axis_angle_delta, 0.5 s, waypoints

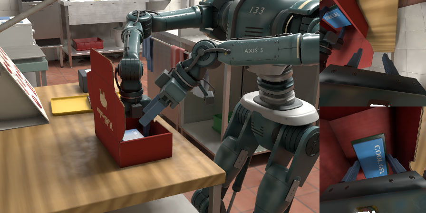R 501 -14 30, 0 -1 -100, -100 4 0, 79. L 542 177 173, 56 -39 -73, 55 84 -2, 58. Base. Camera 930 996 523, -43 -84 -34, -89 46 0

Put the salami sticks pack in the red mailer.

right position: 0.0 0.0 3.5
left position: 0.0 0.0 0.0
base: 0.0 0.0 0.0
